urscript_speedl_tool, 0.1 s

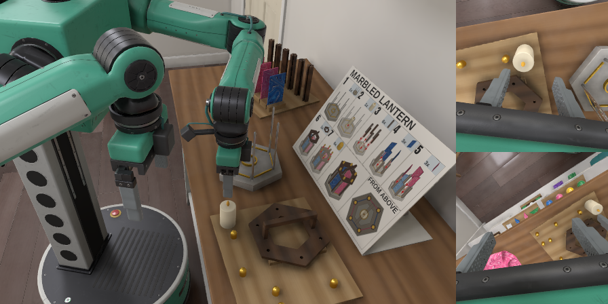R -121 418 437, 0 100 0, 18 0 98, 110. L 9 606 645, 0 100 1, 12 0 99, 61. Base. Camera 740, 1 63 78, 100 -1 0

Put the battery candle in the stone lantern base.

speedl(in_tool([0.000, 0.000, 0.000, 0.00, 0.00, 0.00]), a=5) # right
rq_move(0) # right
speedl(in_tool([0.003, -0.038, 0.045, 0.00, 0.00, 0.00]), a=5) # left
rq_move(114) # left
set_base([0.000, 0.000, 0.00])
